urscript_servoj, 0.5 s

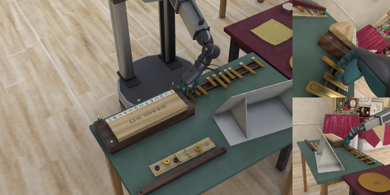R joints 6 69 154 -45 -71 100, 650 -193 25, 0 -8 -100, -1 -100 8, 21, tips 15 30 122, 24 65 123, 7 67 123, -8 32 78, -18 32 70. Torso joints 696. Base. Camera 1744 -937 1334, -64 30 -71, 48 87 -7
servoj([0.1126, 1.1992, 0.154, -0.7790, -1.2323, 1.7510])
rq_move(197)
set_thumb([0.015, 0.030, 0.122])
set_index([0.024, 0.065, 0.123])
set_middle([0.007, 0.067, 0.123])
set_ring([-0.008, 0.032, 0.078])
set_little([-0.018, 0.032, 0.070])
set_torso([0.696])
set_base([0.000, 0.000, 0.0000])

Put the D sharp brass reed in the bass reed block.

servoj([0.1087, 1.1913, 0.155, -0.7849, -1.2289, 1.7609])
rq_move(193)
set_index([0.024, 0.065, 0.124])
set_middle([0.006, 0.069, 0.124])
set_ring([-0.009, 0.031, 0.078])
set_little([-0.018, 0.033, 0.071])
set_base([0.000, 0.000, 0.0002])
